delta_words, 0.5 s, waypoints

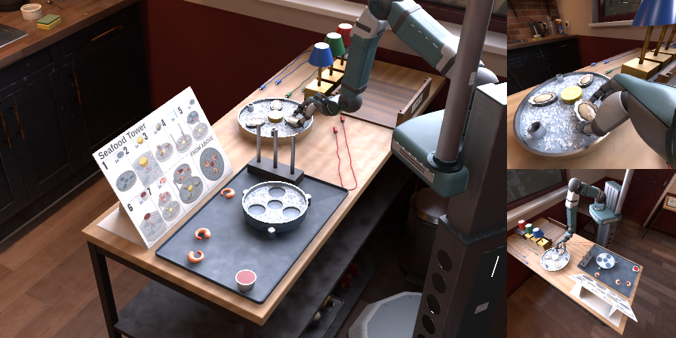R 139 1116 1787, -71 71 -3, -4 0 100, 30, tips 15 16 124, 15 77 125, 7 45 65. Base. Camera 2016, 0 60 80, 100 1 0

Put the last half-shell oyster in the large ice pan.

R down 10 away 1 tipaway 0 open 7t500494500i500506500m500500500 B500500500
